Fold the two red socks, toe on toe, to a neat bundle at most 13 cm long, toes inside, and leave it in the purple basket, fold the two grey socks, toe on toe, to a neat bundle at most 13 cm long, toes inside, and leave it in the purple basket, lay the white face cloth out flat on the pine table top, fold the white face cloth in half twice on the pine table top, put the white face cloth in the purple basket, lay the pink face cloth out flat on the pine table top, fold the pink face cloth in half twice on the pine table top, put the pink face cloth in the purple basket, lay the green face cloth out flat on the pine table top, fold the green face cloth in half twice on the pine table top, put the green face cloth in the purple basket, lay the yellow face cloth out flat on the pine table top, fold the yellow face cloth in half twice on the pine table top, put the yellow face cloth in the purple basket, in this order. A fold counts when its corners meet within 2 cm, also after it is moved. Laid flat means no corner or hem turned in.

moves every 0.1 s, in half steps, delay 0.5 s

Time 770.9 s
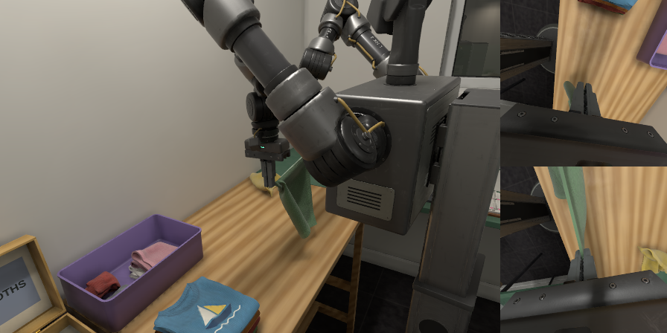C522 R542596498504600497417505556003e572488538 L509597447505600497417506555003e480481413

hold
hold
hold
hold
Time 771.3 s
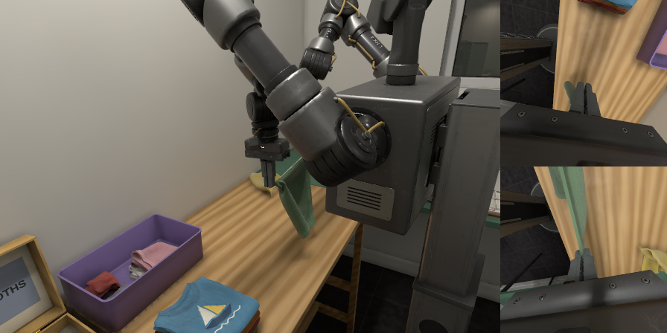C522 R542596498504600497417505556003e572488538 L509597447505600497417506555003e480481413

R496496506502500496500 L500512506508500496500
R490492510506500494500 L499524516516498491500
R484488513510500494500 L499536524522498489500e452540496
R480486513510500494500 L497542528524498489500e450546500
R477484515510500496500 L499546534524498489500e438566502
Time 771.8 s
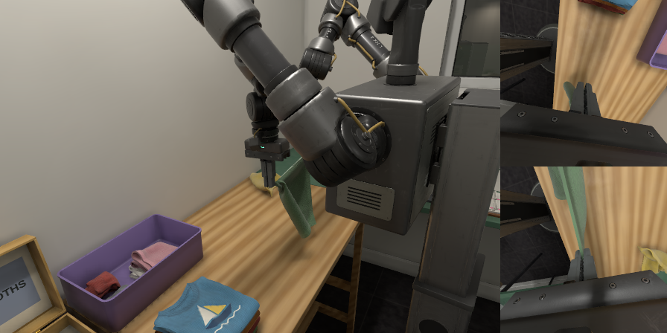C522 R542596498504600497417505556003e572488538 L509597447505600497417506555003e480481413

R477484517508500496500 L499548538524498487500e426586493
R477484519510500496500 L501548540524498487500e426594489
R475486517510500494500 L499548540524498487500e429602483
R473488515510498494500 L500548542526496487500e429614477
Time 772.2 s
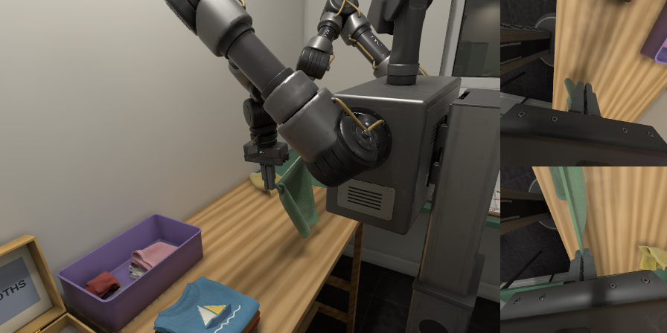C522 R541595499507600501417505556003e571487535 L509601450510599505416505555003e474486413

R472488513512498494500 L502548546531496485500e433622470
R470490513512500494500 L504548552533496483500e443622464
R468490511514500493500 L504548554533496483500e455620464
R468492511512500492500 L504546554533496483500
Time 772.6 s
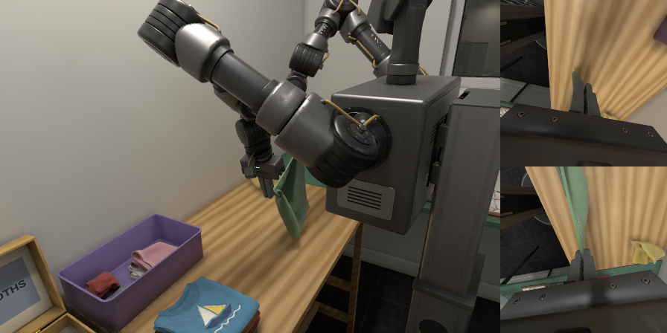C522 R537592503510599507418504556003e569485531 L509610457518596521416504554003e461501412

R470492511512500494500 L504542552531496483500
R470496509512500494500 L504538552529496485500
R472498507512500496500 L506532552527496485500
R472502505510498496500 L508530552526498487500
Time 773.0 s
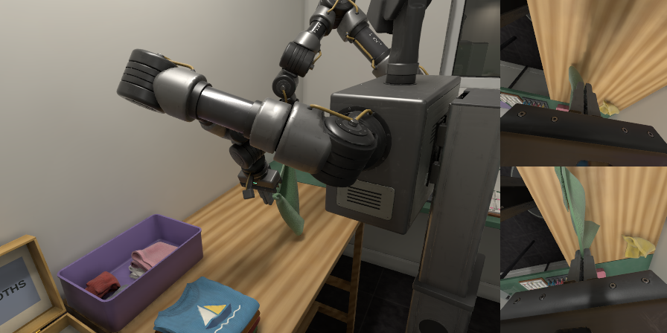C522 R531590505514598515417503556003e565483524 L509620466527588539415502553003e449523407

R472502505510500496500 L506528552524498487500
R472502505510500494500e469520475 L506528550524498487500
R474502505510500494500e471524481 L504524546524496487500
R480502503508500494500e473522483 L507522540524496487500
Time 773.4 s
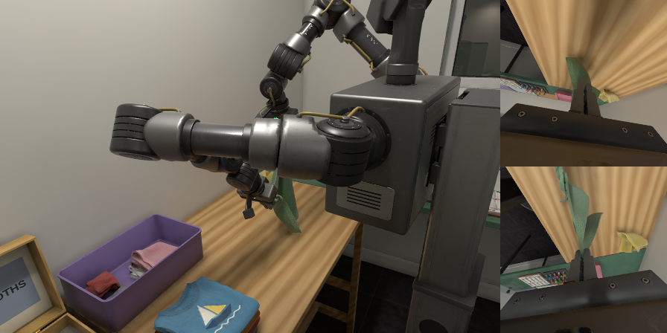C522 R525588507518596523417502556003e559484516 L510629476535575557414501551003e443546401

R484500503508500496500e477518479 L505518532524498489512
R492500502506500498500 L503512518516498493500
L500510504508498496527
L498506498
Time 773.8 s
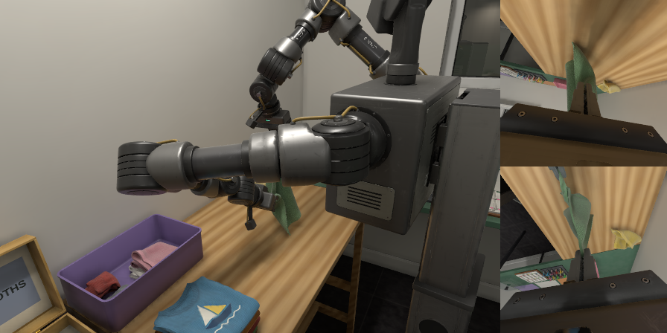C522 R519589509521593530417501556003e553487509 L511635486540562568413501550003e443564398

L496508494500500500506
L491506486
L485504475
L479502465e493488464
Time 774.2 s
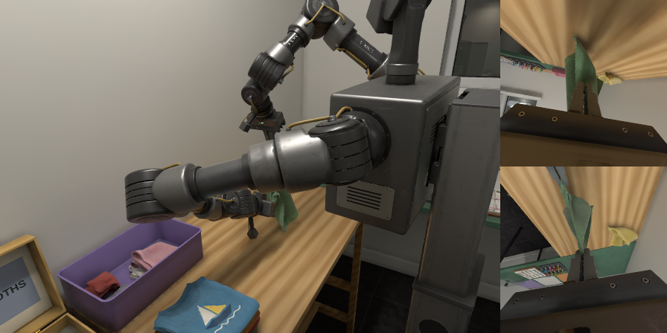C522 R515589509524591534417501556003e548490506 L511639492542548577412500548011e446576395

L477502461
L479502465
L485502471500500500503
L493500484
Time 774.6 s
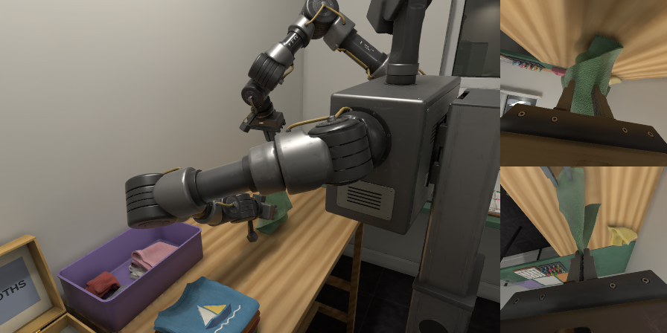C522 R516589509524591534417500556003e548490506 L510640491542547577412500548031e446578393

hold
L500500500
hold
hold
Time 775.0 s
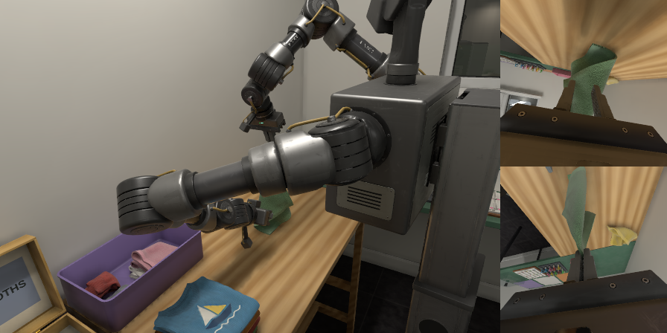C522 R516589509524591535417500556003e548490506 L506641484542547577412500548031e445576386

hold
hold
hold
hold
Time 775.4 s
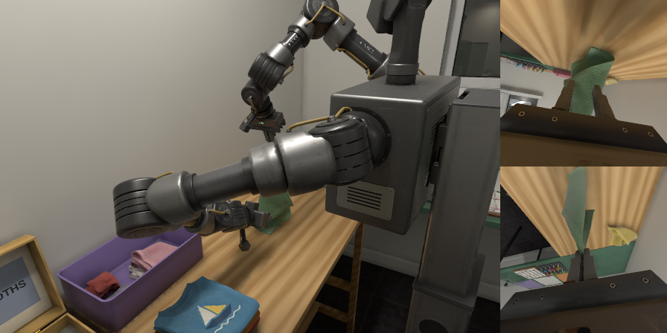C522 R516589509524591534417500556003e548490506 L505641482542547577412500548034e445576383

hold
hold
hold
hold
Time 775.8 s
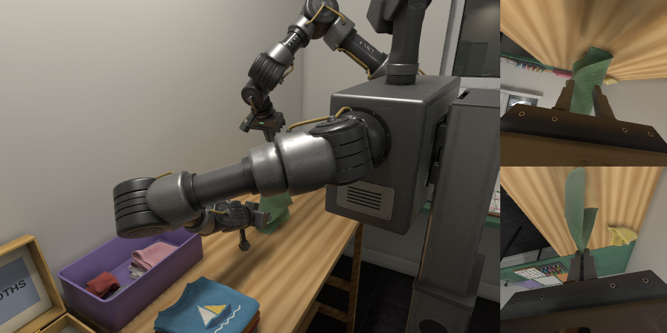C522 R516589509524591534417500556003e548490506 L505641482542547577412500548034e445576383

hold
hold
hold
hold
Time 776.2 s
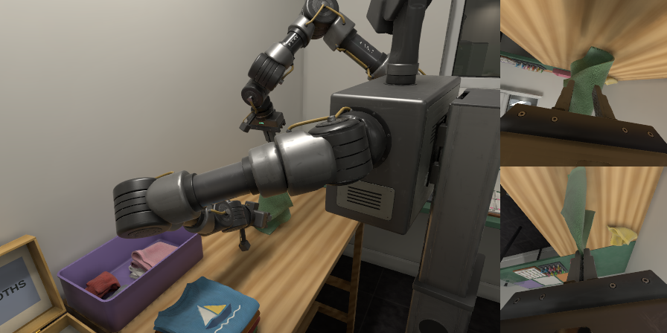C522 R516589509524591534417500556003e548490506 L505641482542547577412500548034e445576383

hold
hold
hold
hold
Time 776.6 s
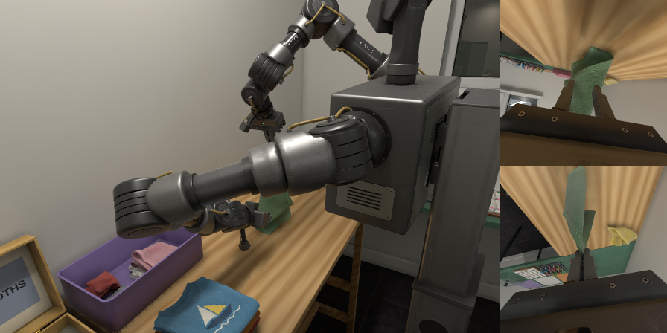C522 R516589509524591534417500556003e548490506 L505641482542547577412500548034e445576383

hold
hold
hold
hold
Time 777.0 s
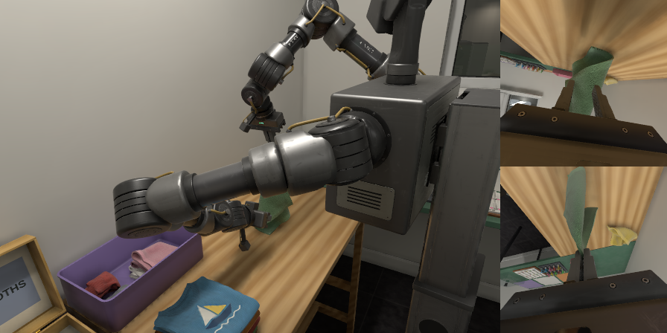C522 R516589509524591534417500556003e548490506 L505641482542547577412500548034e445576383

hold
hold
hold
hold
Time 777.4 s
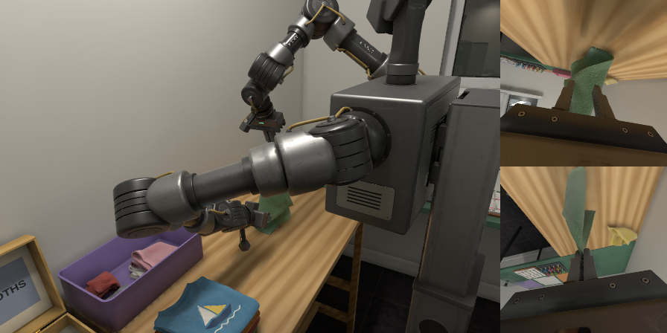C522 R516589509524591534417500556003e548490506 L505641482542547577412500548034e445576383

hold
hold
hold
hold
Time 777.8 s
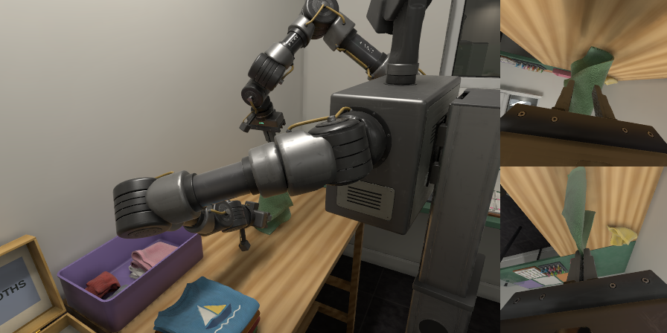C522 R516589509524591534417500556003e548490506 L505641482542547577412500548034e445576383

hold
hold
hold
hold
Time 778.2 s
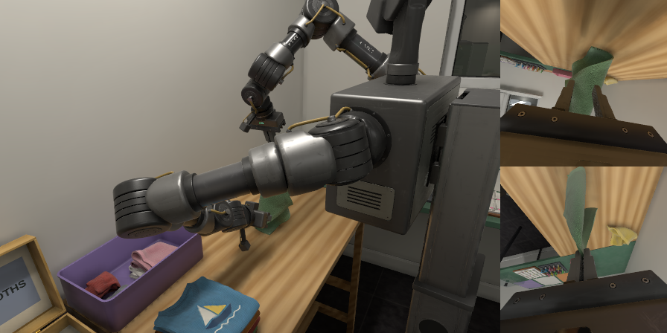C522 R516589509524591534417500556003e548490506 L505641482542547577412500548034e445576383

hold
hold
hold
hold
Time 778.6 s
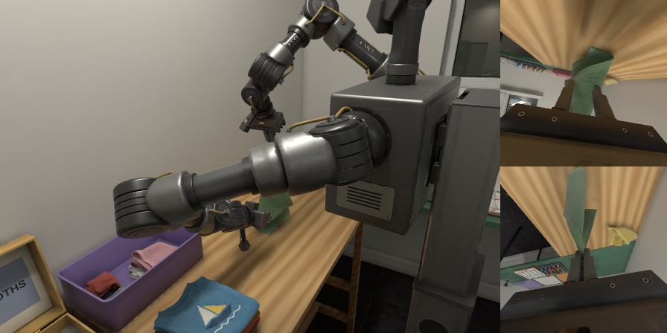C522 R516589509524591534417500556003e548490506 L505641482542547577412500548034e445576383

R502492500500516500500 L498500500502500498500
R502482498500532500500 L494498500506498498500
R502474498500542500500 L492498500506496498500
R504472498500542500500 L492498500506496496500
R504472498500542500500 L492500500506496496500
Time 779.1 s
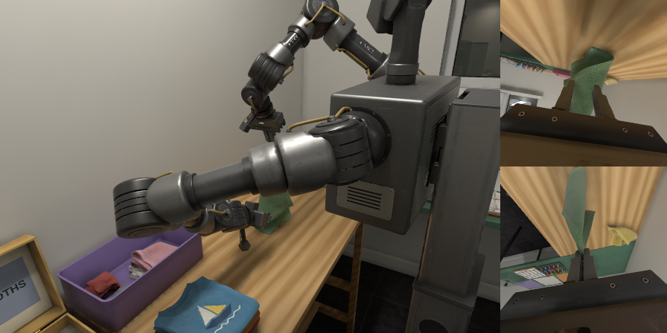C522 R516589509524591534417500556003e548490506 L505641482542547577412500548034e445576383

R504476498502542498500 L492500500506498496500
R504484498502544498500 L494500502504498498500
R504492496500544500500e500504508 L494500504
R506496498500542500500e504500510 L496500504
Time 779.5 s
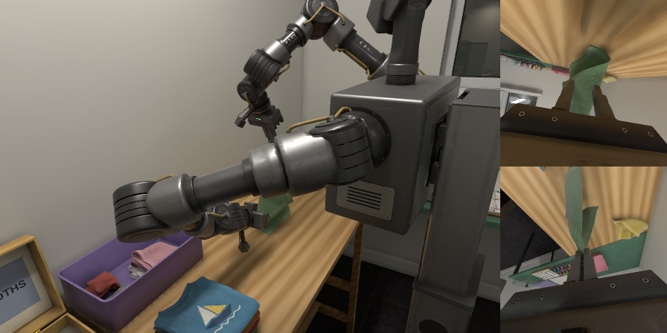C522 R516585509530591529431500572003e548491506 L504641482542544579411500546034e445577382

R506496498500542500500 L498498504
R504496498500542500500 L498498502
R504498498500542500500e505506526 L496500502
R504500498500542500500 L494500504
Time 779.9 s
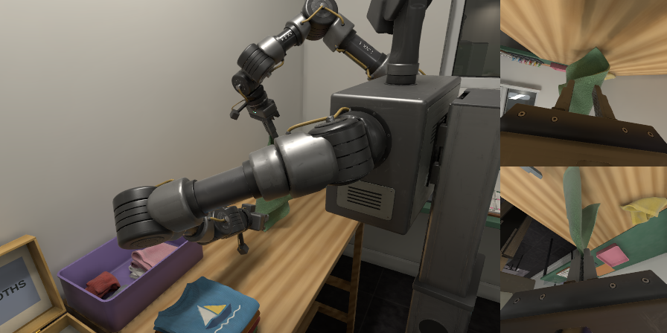C522 R517581508538591519454500589003e548491507 L502641482541541581411500545034e446579380

R504498498500542500500e511504530 L496500504
R504498498500544500500 L498500504
R504498498500542500500 L498500502
R504498498500542500500e514506543 L496498502
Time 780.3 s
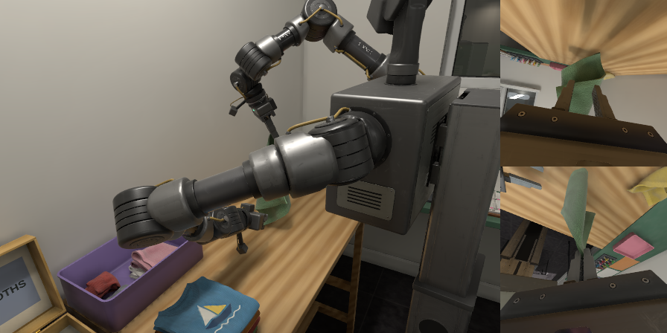C522 R517581508542591508481500598003e549492511 L502640482541541582411500545034e446579380

R502498498498542500500 L496500504
R504498496498544500500 L496500504
R504500496500542500500 L498500504
R504500498500542500500e524514551 L498498504
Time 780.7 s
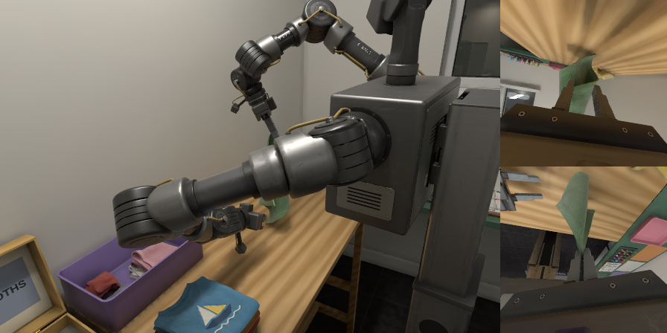C522 R518580508542591496511500599003e550493517 L501641483541541582411500545034e446579380

R504502498500542500500 L498498504
R504500498500544500500 L496500502
R504500498500542500500 L498500502
R504500498500542500500 L498500504
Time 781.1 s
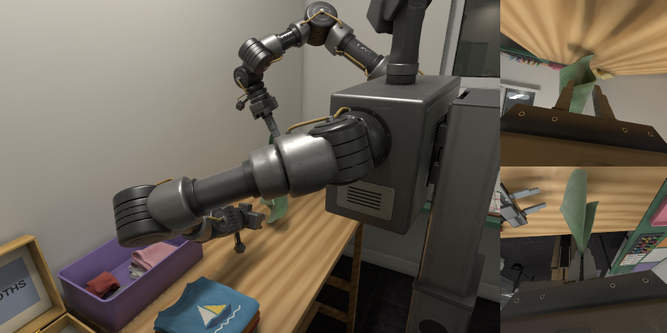C522 R519580507539591483539501592003e553495526 L500641484541541582411500545034e445578380

R504502498500542500500 L498498504
R504502498500544500500 L498498504
R504500498498544500500 L498500504
R502500498498542500500 L498500504
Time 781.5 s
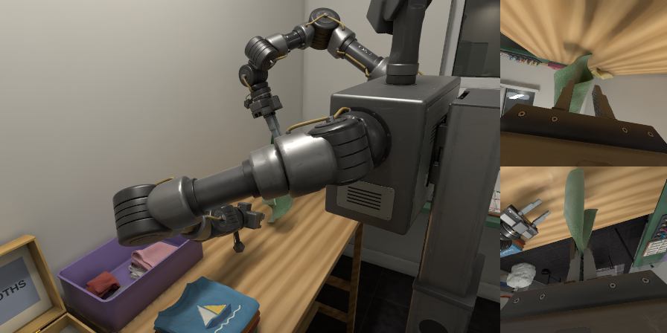C522 R519580507533591473563500577003e558499537 L499640484541541582411500545034e445578381

R502502498500540498500 L498500504
R502506498500536498500 L500498504
R502510498500532500500 L500498504
R502514498500528500500 L500498506
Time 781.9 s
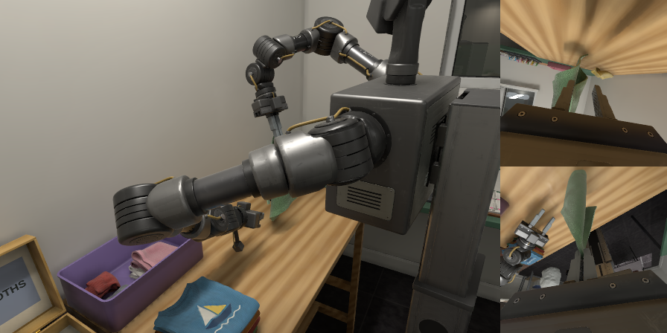C522 R520581506523591465583500556003e564505548 L499640485541541582411500545034e445578381

R502516500500524500500 L502500506
R500516500500514500500 L504500506
R500516500500506500500 L504500504
R500516498 L504500506
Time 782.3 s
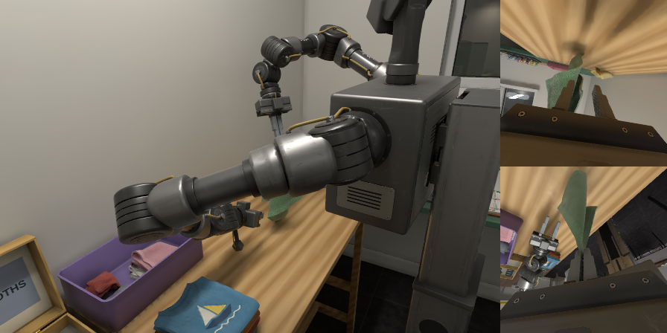C522 R520582506514590460595500532003e570510556 L499640486541541582411500545034e445578382

R500518500
R500516500 L504500504e500498510
R500512500 L504500504e498494510
R500506500 Le500498508
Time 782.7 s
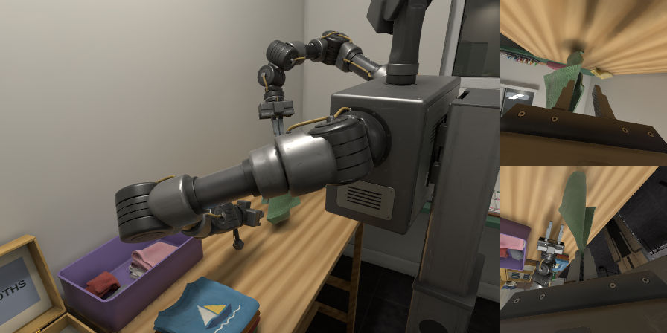C522 R521585506508590458598500519003e574515560 L499640487541541582411500545034e445578383

hold
hold
hold
hold
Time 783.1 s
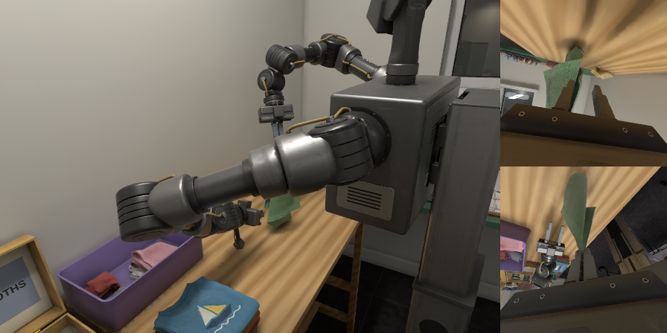C522 R521588506509590458598500519003e573517561 L500640488541541582411500545034e445578384

hold
hold
L500498500
hold
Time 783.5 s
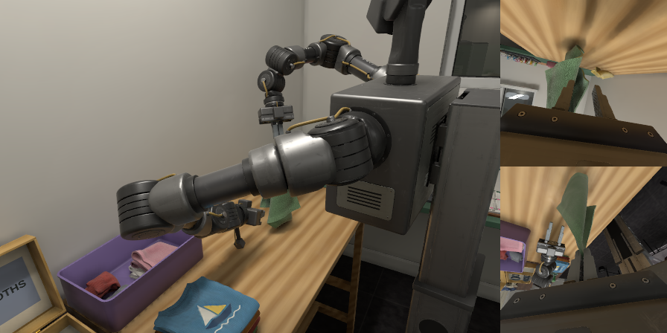C522 R521589506509590458598500519003e573518561 L500640488541541582411500545034e445578385

hold
L500500500
hold
hold
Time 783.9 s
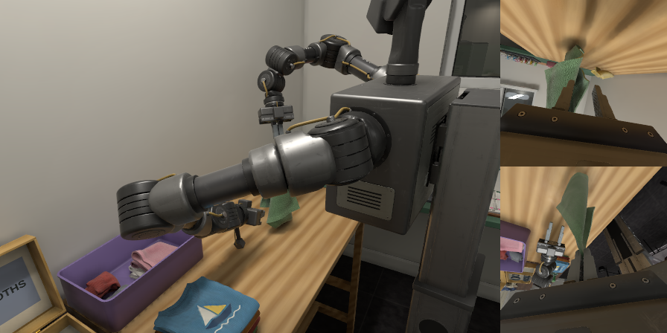C522 R521589506509590458598500519003e573518561 L500640488541541582411500545034e445578385

hold
hold
hold
hold
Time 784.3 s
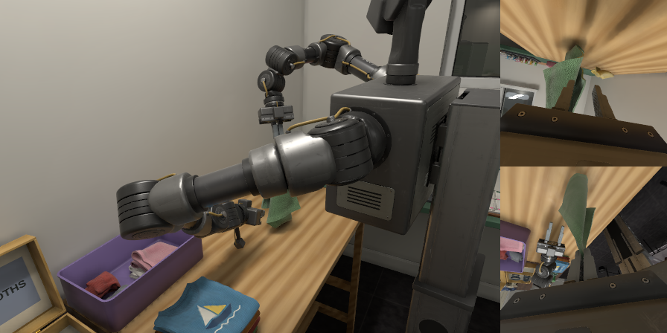C522 R521588506508590458598500519003e573518561 L500640488541541582411500545034e445578385

hold
hold
hold
hold
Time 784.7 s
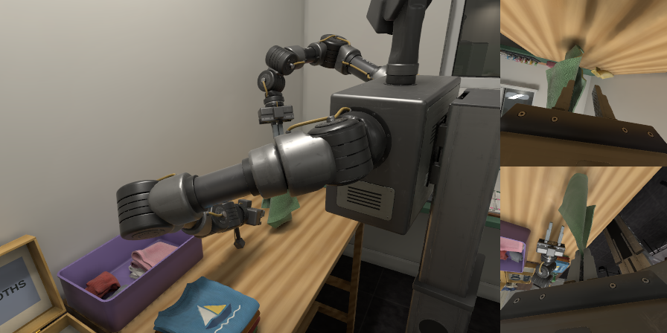C522 R521588506508590458598500519003e573518561 L500640488541541582411500545034e445578385

hold
hold
hold
hold
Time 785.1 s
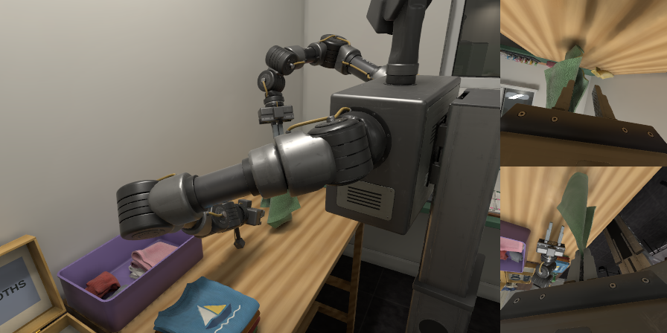C522 R521588506508590458598500519003e573518561 L500640488541541582411500545034e445578385

hold
hold
hold
hold
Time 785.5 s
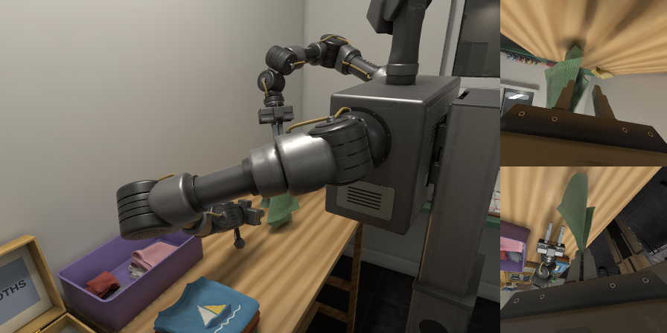C522 R521588506508590458598500519003e573518561 L500640488541541582411500545034e445578385

L502502508502506500497
L501502516504514498496
L503504526504518498500
L503506532504518498496
L505506532504516498496
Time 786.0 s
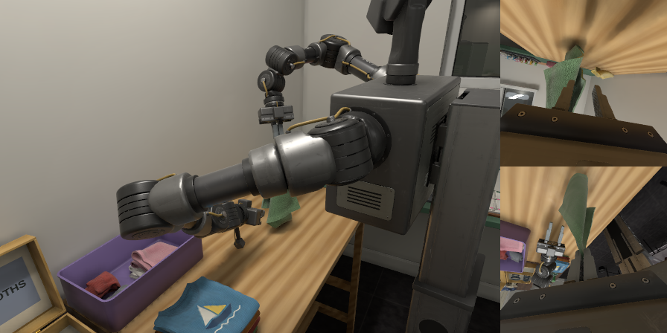C522 R521588506509590458598500519003e573518561 L500640488541541582411500545034e445578385

L507506530504516496497
L513508526
L515512527
L519512527
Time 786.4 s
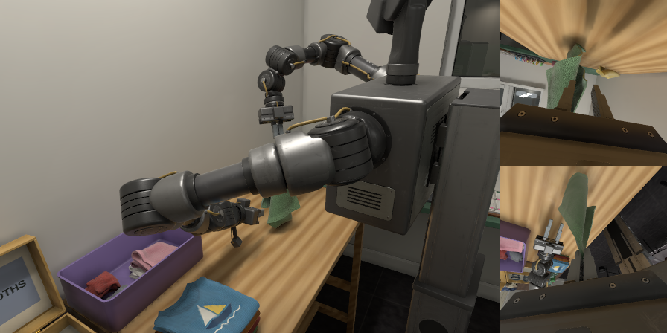C522 R520588506508590458598500519003e573518561 L500641492548539579415500553028e445578388

L519512525500500500497
L517510523
L513510516e507506524
L510504510
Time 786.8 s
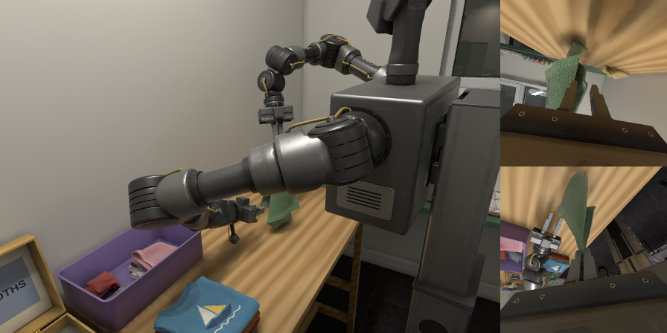C522 R520588506509590458598500519003e573518561 L502642498556536575420500560025e447579396

hold
L500500500
hold
hold
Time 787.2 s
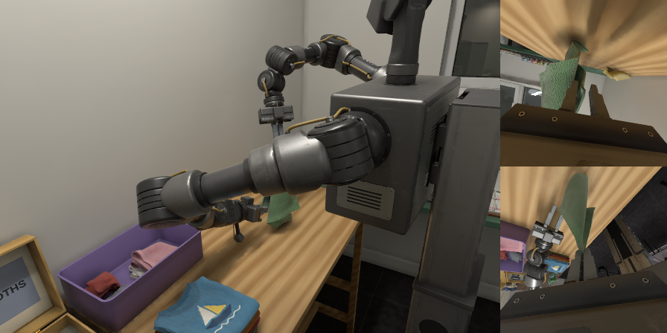C522 R521588506508590458598500519003e573518561 L505645503556536575420501560022e448583401

hold
hold
hold
hold
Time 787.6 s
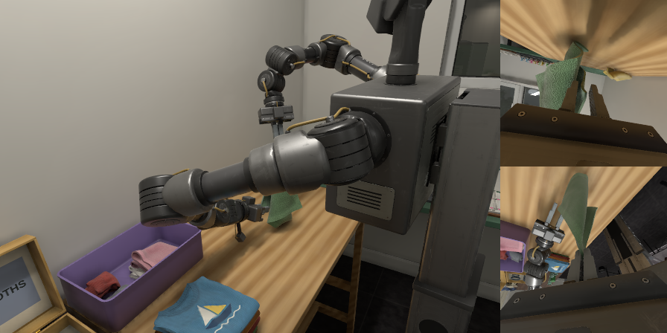C522 R521588506508590458598500519003e573518561 L506645503556536575420500560022e449583403

hold
hold
hold
hold
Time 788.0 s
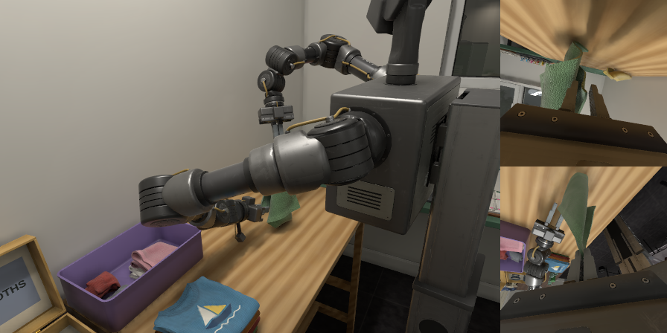C522 R521589506508590458598500519003e573518561 L506645503556536575420500560022e449583403

hold
hold
hold
L500500500500500500496
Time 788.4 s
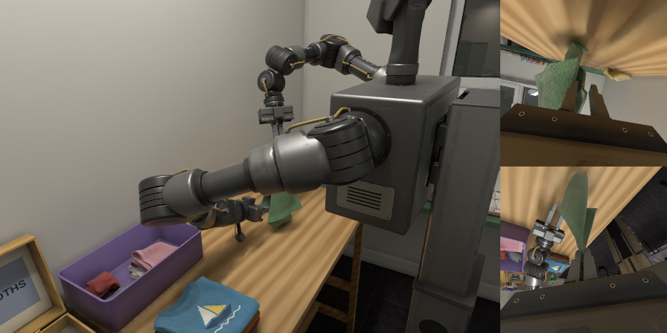C522 R521588506508590458598500519003e573518561 L506645503556536575420501560022e449583403

hold
hold
L502500500500500500496
hold
L500500500500500500496
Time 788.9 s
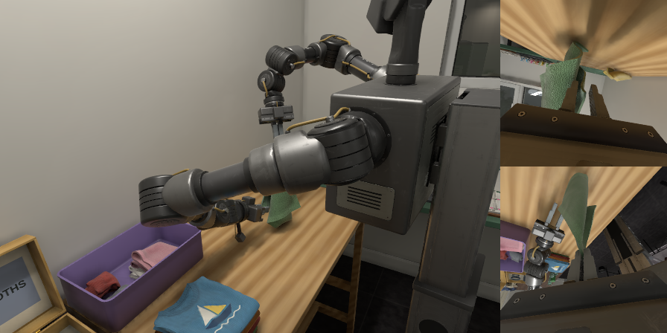C522 R521588506508590458598500519003e573518561 L506645503556536575420500560022e449583403

hold
L500500500500500500497
hold
L500500500500500502497
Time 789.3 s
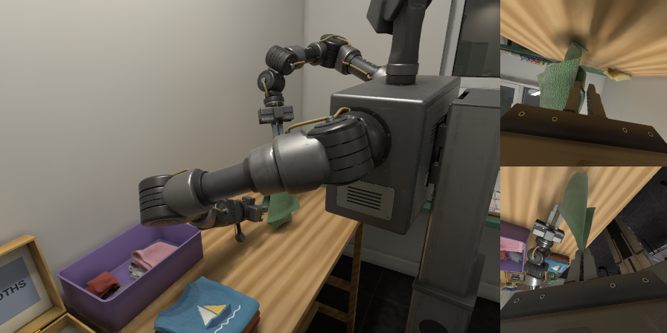C522 R521588506508590458598500519003e573518561 L506645503556536575420501560014e449583403

hold
L500498500500500500500
hold
hold
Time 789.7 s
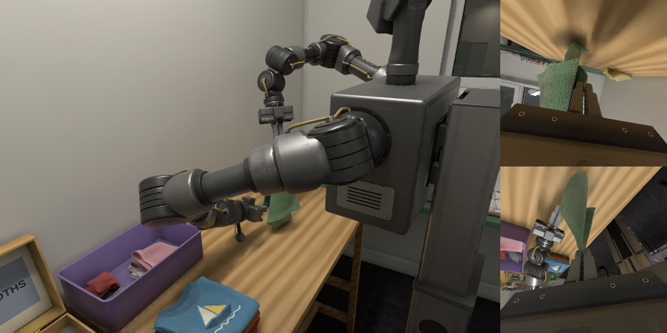C522 R521588506508590458598500519003e573518561 L506645503556536575420501560004e449583403

L500500498500500500506
hold
hold
hold
hold
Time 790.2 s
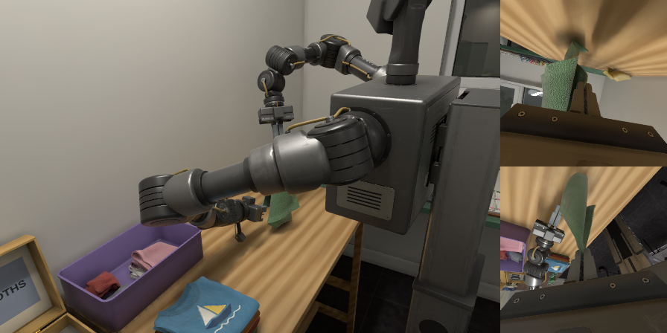C522 R521588506508590458598500519003e573518561 L506645504556536575420500560002e449583403

R502500500500498500500
R506500500500488504500 L500496494494500504500
R508498500502476506500 L499492484490500508500
R512496498502468508500 L499486476486500509500
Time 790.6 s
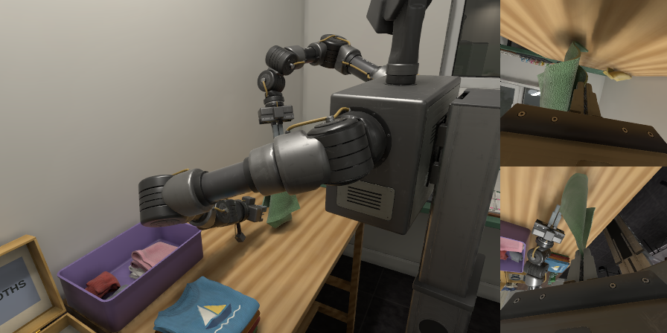C522 R521588506508590458598500519003e573518561 L506645503556536575420500560003e449583403

R514496499502466508500 L497484470486500509500
R516498499500466508500e502480492 L497482466486500509500
R516498501500466508500 L497480464486500509500
R518498501500466508500 L497478462484500509500
R518498499502466508500 L497476462484500509500
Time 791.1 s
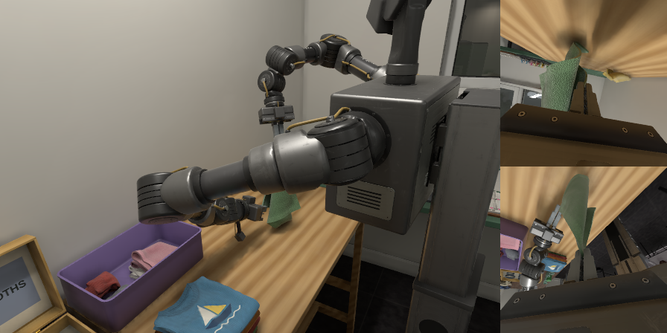C522 R521589506510591459596502527003e573517561 L506644502555540574420500560003e448580403

R518498499502466508500 L499476462484500509500
R516498499500466508500 L499478464486500509500
R516498499500466508500 L499478466486500509500
R514500499500468508500 L499478470486502509500e496446504
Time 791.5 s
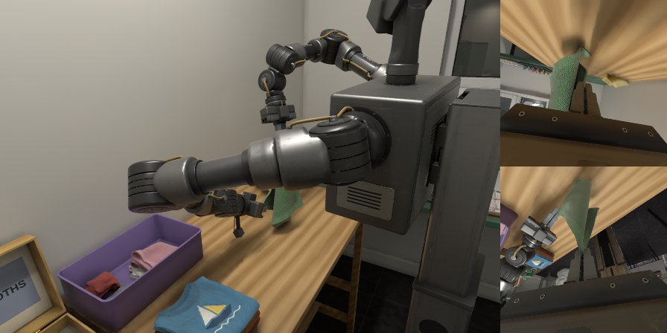C522 R524588506514592462587507548003e572513559 L505641496552550569419501559003e445572400

R514502499502468508500 L499478470484500509500
R514502499500466508500 L501478470484500509500
R514502499500466508500 L501478470484500509500
R512502496500466508500 L501476470486502509500
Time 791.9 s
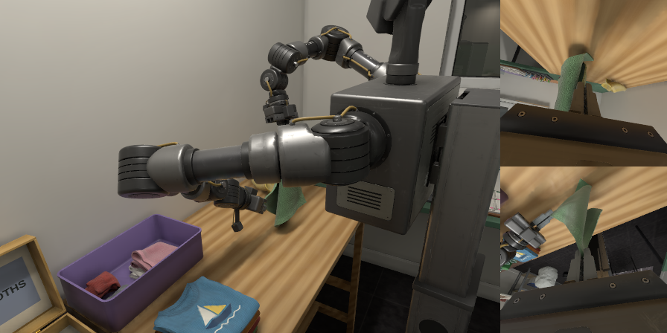C522 R528588506517593466573511567003e572511557 L505636488548560564419502559003e443562398

R512502496502466508500 L499476470486500509500
R512502496502466510500 L501476470486500509500
R512502496502468510500 L501476470484500509500
R512502496500466508500e502484490 L501476472484500509500
